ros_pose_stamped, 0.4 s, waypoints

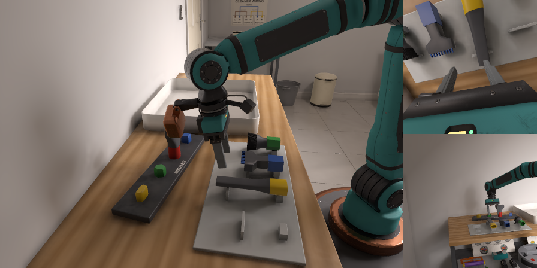R 472 422 98, -19 -8 -98, -29 96 -2, 62. Camera 237 963 460, 43 -78 -46, -88 -48 -1
pose: {position: {x: 0.4725, y: 0.4216, z: 0.0977}, orientation: {x: 0.144, y: -0.984, z: 0.024, w: 0.099}}
gripper: {position: 0.0622}

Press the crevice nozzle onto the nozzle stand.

pose: {position: {x: 0.4086, y: 0.4394, z: 0.0939}, orientation: {x: 0.152, y: -0.940, z: 0.049, w: 0.303}}
